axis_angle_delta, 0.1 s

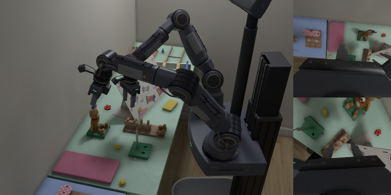R 479 -130 189, 9 1 -100, 58 -81 5, 55. L 616 102 352, 33 -9 -94, -26 -97 0, 0. Base. Camera 412 1288 1191, -1 -82 -57, -100 2 0

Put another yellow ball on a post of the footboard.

right position: 0.9 5.5 -2.9; rotation: 0.09 -0.28 -0.96 5.2
left position: 0.0 0.0 0.0
base: 0.0 0.0 0.0
